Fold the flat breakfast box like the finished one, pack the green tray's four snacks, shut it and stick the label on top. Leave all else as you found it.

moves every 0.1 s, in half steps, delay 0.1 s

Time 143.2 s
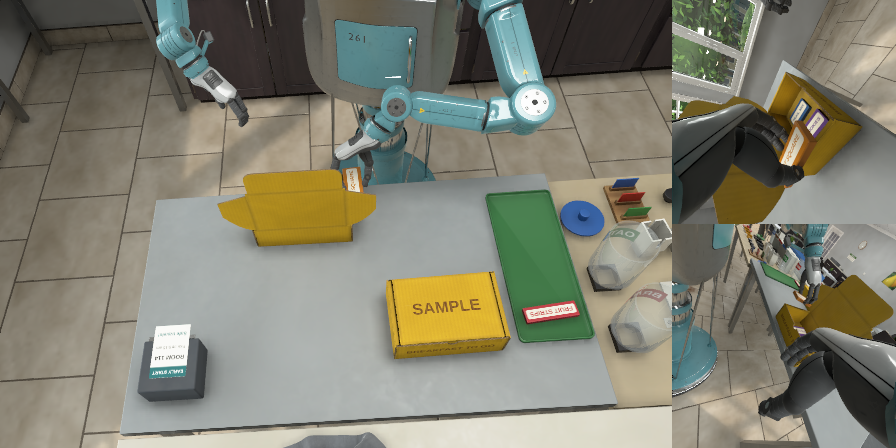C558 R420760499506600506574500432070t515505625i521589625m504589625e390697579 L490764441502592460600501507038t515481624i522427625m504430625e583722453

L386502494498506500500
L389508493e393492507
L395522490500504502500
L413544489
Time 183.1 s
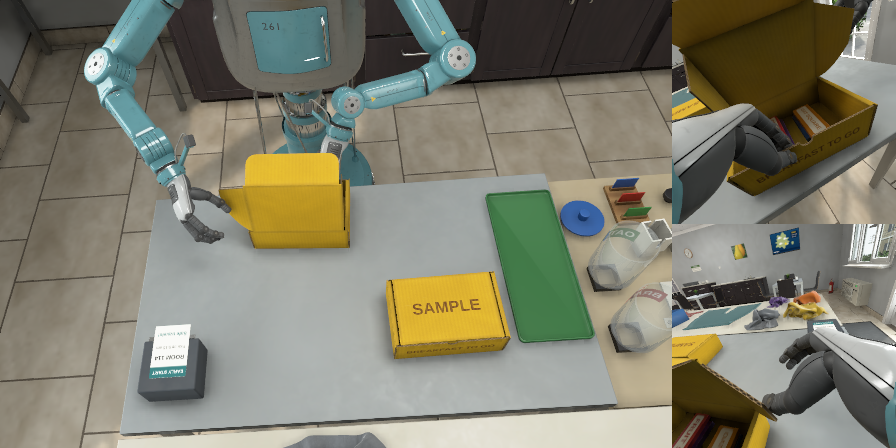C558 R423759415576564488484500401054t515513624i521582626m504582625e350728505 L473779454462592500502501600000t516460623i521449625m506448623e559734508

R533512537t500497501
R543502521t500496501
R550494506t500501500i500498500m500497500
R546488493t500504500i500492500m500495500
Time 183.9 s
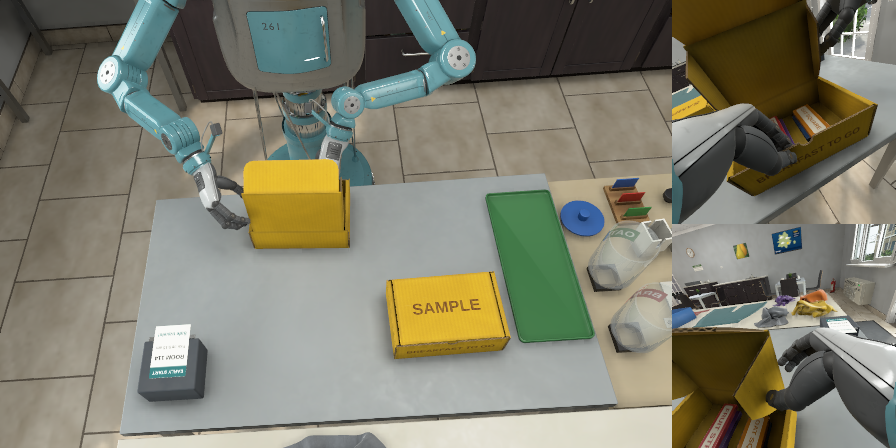C558 R437757420576564488484500401041t513520624i521576626m504576625e356734505 L473779454462592500502501600000t516460623i521449625m506448623e559734508

R520494489t503512498i500491498m500497499
R514496492t504524494i500484496m500493498
R510498494t505536486i499477492m500487496
R508498496t504529488
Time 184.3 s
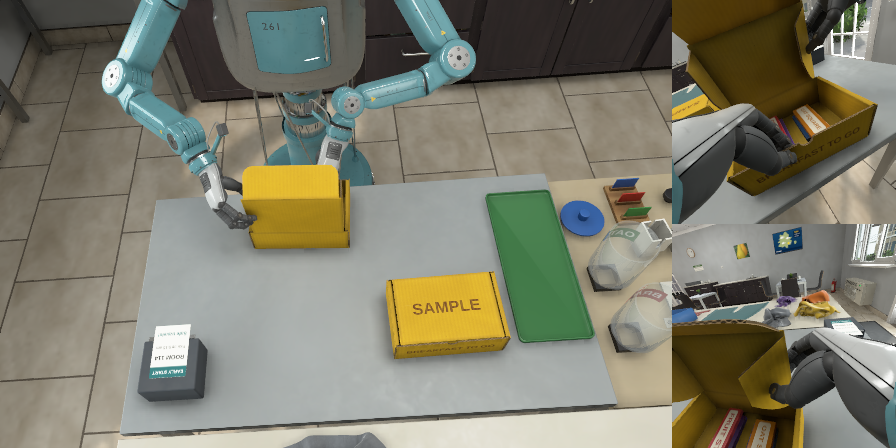C558 R440756419575565488484500401018t515534622i521565624m504569624e359735503 L473779454462592500502501600000t516460623i521449625m506448623e559734508

R508498498t503518492i500484494
R506496498t502511495i500485494m500496499
R504498496t502516493i500480493m500491499
R504498492t502518492m500491498
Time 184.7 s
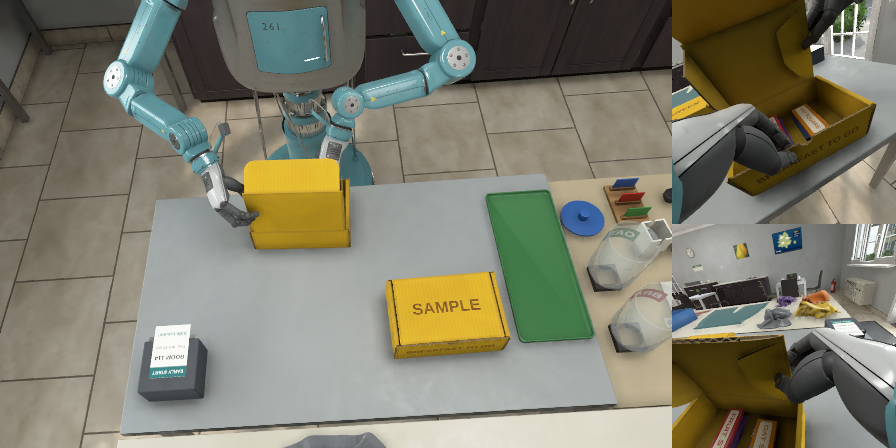C558 R441756419576564488484500401001t516545619i521558622m504562622e360735502 L473779454462592500502501600000t516460623i521449625m506448623e559734508

R504500490t502520490i498480492m500491497
R502500488t503524489i495481492m501490497
R502500488t503525488i496480491
Ri499479490m501489496
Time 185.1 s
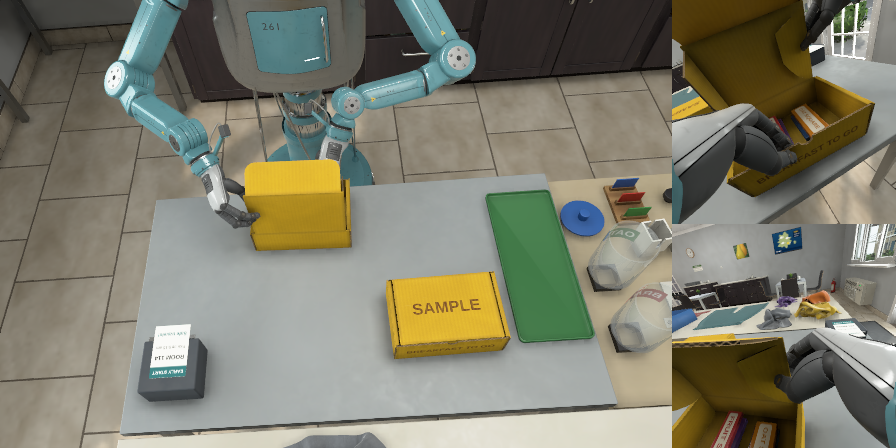C558 R441755417576564488484500401000t514544620i519556624m505559623e361734501 L473779453462592499502502600000t516460623i521448625m506448623e559734508

Rt505526487i500476489m500488495
hold
hold
Rt505524488i499479489m500490495
R502502494t502513495i499489496m500495498e498492494 L500524504t502481492i499513494m499505498
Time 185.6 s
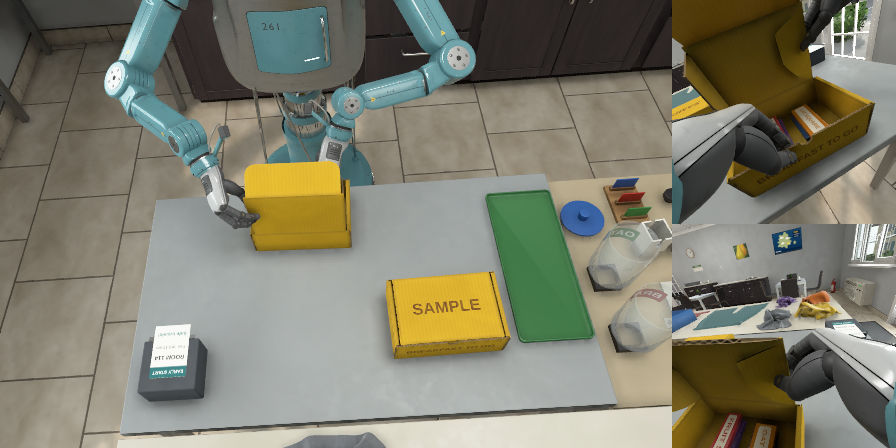C558 R441755416576564488484500401000t514543621i521555624m504558624e361734501 L473779453462592499502502600000t516460623i521448625m506448623e559734508

R500502488500498500500t500501500i499500500m501500500 L500520502504498498500t499500500i500501500m500501500
R501502484500496500500t500499500i500501500m500501500 L500518500t500501500i500499500m500499500
R499502482i500501500m500502500 L500514500502498498500t500501500i499499500m501498500
R497502484500498500500t500499499i501501499m500502499 L500502496t500501499i499498499
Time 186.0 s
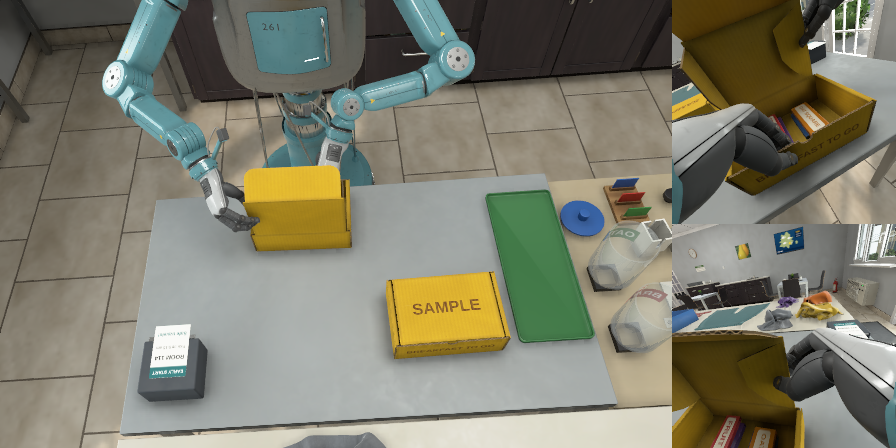C558 R441755414576564489486500401004t513540622i520558625m505560624e361732499 L473781453462593500501500600001t516462624i521446625m506446624e559735508

R494502488500498500500t500498499i500502499m500503499 L500496496500498500500t500502500i500498500m500497500
R492498494t501489501i500509500m500509501 L504482494500498500500t499509500i500489500m500491501e504486492
R488494504t501479502i500516500m500514501 L512458496t499514501i500484500m499485501e514474490
R484488513t502471501i500520500m500518501 L526442499500500502500t499517501i500482500m499483501e528466497
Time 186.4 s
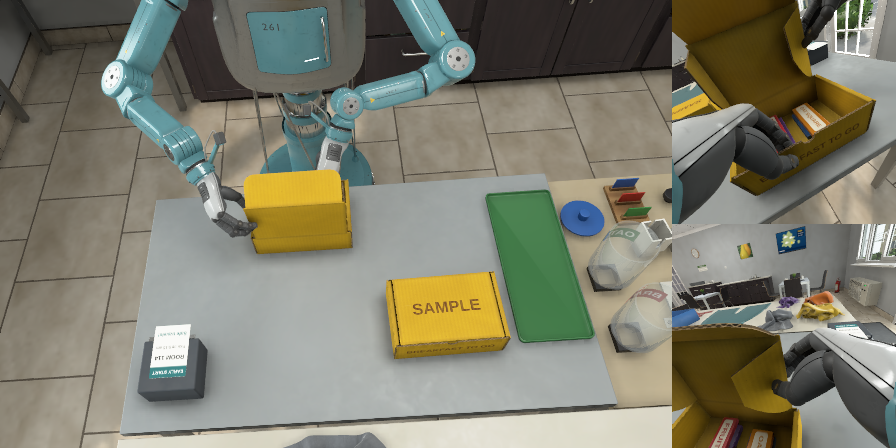C558 R440755412576564490487500401018t513533622i521565625m505566624e361731498 L473778452463593500500500600012t516467624i521440625m506440624e559734507

R481486517t503469499i500517500m500517500 L540444497500502504500t500518500i500482500m498482500
R473482521t502483500m500510501 L562456492502504510500t500518500i500483500m499481500
R459476525t500498500m500503500 L588470487501508518500t500518500i500483500m499480500
R449458524t499505501i500498500m500498500 L607478485501510524500t500514500i500486500
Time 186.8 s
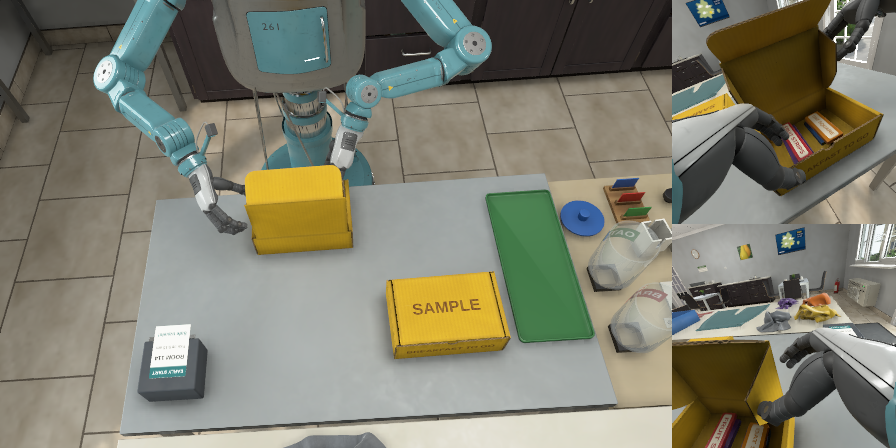C558 R435751416576564490487500401067t516502623i521584625m505585625e356730501 L484767451458591501502500600058t515489624i521417625m505416625e567727509

R449436522 L611482482503512526500i500492500
R464426515t500506500 L597488473503514524500
R486430506500500502500t500508500i500496500m500498500 L573498458503518522500
R504436498498500502500t500503500i501500500m500499500 L554506450505520520500e496500492
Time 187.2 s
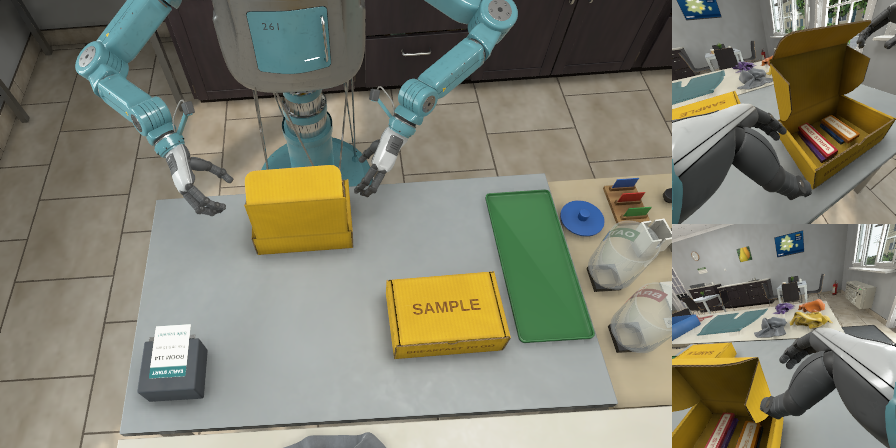C558 R426737420576564489486500401056t515511624i521581625m505582625e347722504 L506764446442581509513499599079t515500624i521406625m504406625e583714521

R516440493494500504500 L544510445503522520500e475534479
R534450485488504510500 L536514443503526520500e457550465
R551458478484506513500 L532516439503528520500
R565462472479508517500 L518522435503526518500
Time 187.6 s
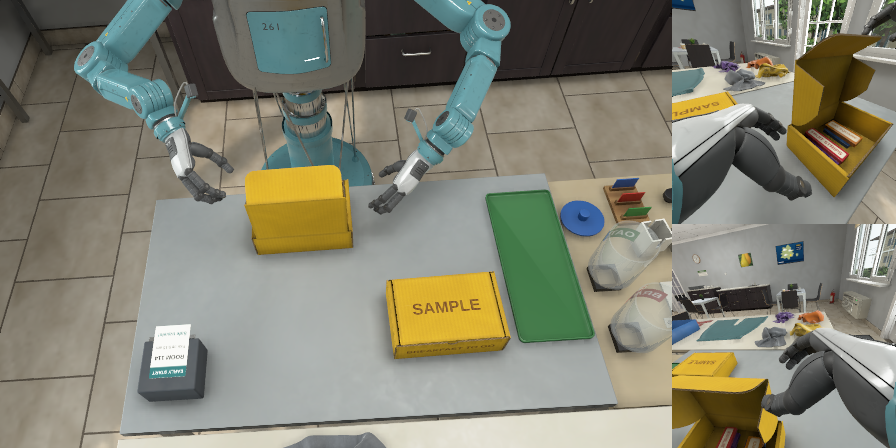C558 R433726417571568482484491402055t515512624i522582625m505582625e352720498 L514766434433571522530499595079t515501624i521406625m504406625e575722514

R581462469475510519500e572496444 L492532434502516512500
R597470475477508517500e584498443 L466538437500508506500
R606486487486506510500e590506451 L454540441
R612502500494502504500e591510461 L449540454
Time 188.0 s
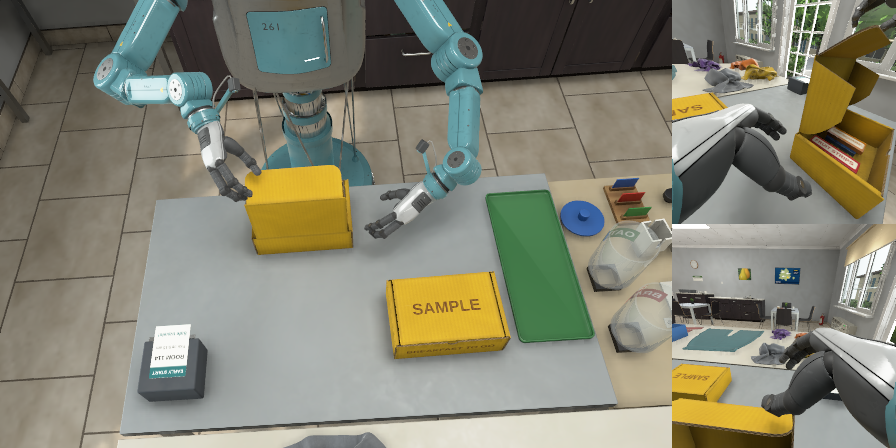C558 R451720412562572469481475405055t515512624i522582625m505582625e369720487 L508773421431566529539501592079t515501624i521406625m504406625e555726498

R614506506e593508469 L451532474
R616510510e595506475 L454524491
R616510510e599504479 L456518499
R594508507e580500487 L464516505
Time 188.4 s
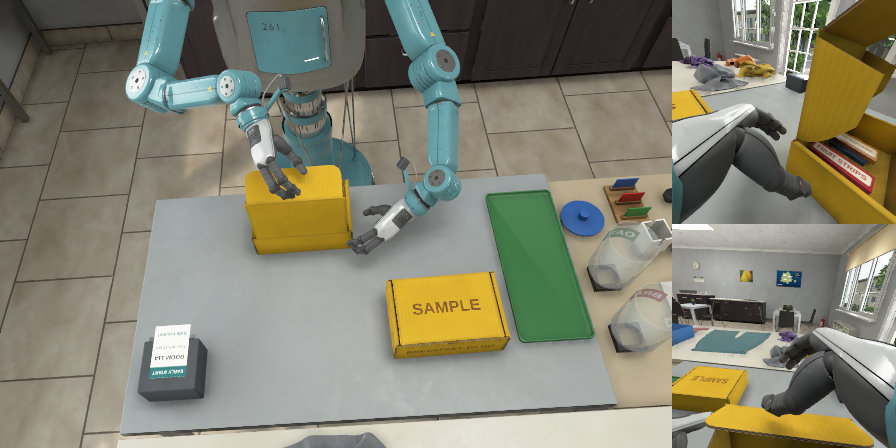C558 R473721413562572468481474405055t515512624i522582625m505582625e383721482 L500778418431567528538501592079t515501624i521406625m504406625e546726494

R550504504 L476510511
L487504518
L493500522
L497502518
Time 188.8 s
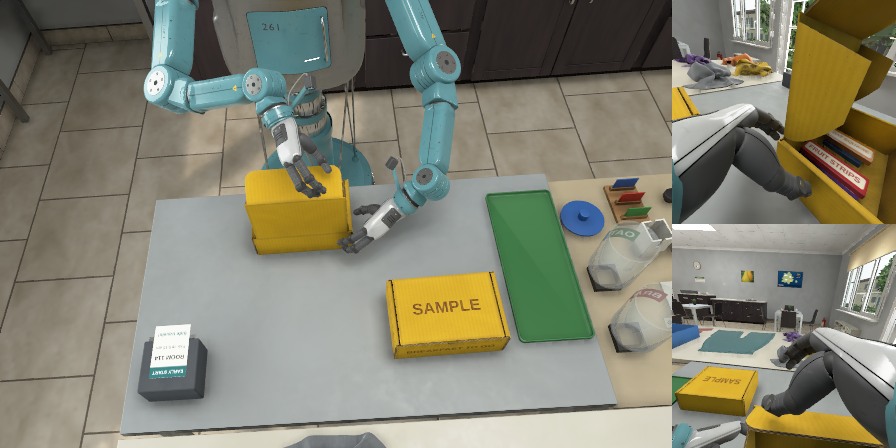C558 R482722414562572468481474405055t515512624i522582625m505582625e394721480 L495779421431567528538501592079t515501624i521406625m504406625e549730497

L500500510
L500500504502500500500
hold
hold
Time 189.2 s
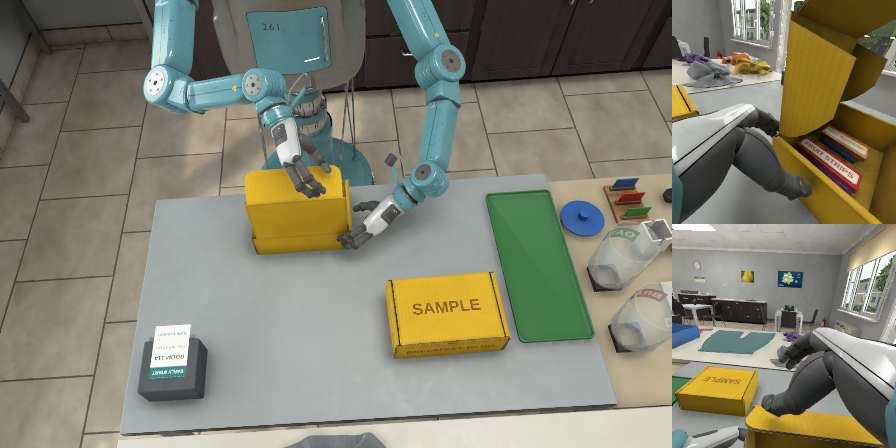C558 R482722414562572468481474405055t515512624i522582625m505582625e394721480 L495779422431567528538500592079t515501624i521406625m504406625e551730498

hold
hold
R500500502
L500498500
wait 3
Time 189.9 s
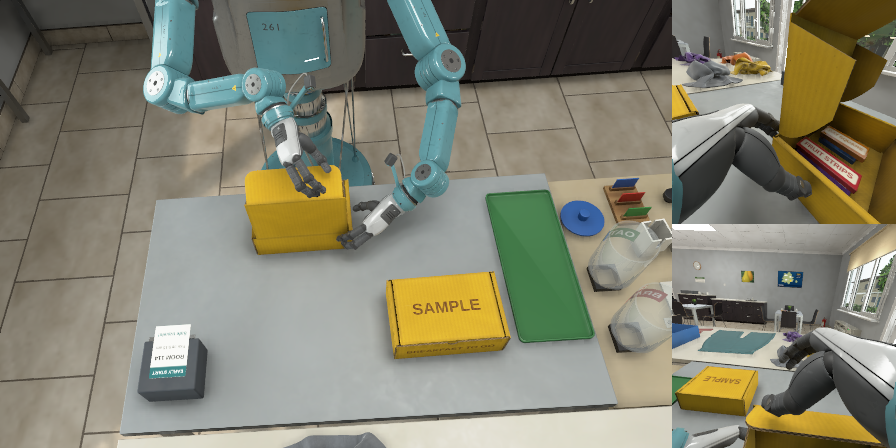C558 R482722414562572468481474405055t515512624i522582625m505582625e394721480 L494779422431567528538500592079t515501624i521406625m504406625e551730498

R504510498500498500500
R506518496500494500500
R504522502500494500500
R502522512500494500500
R501524526
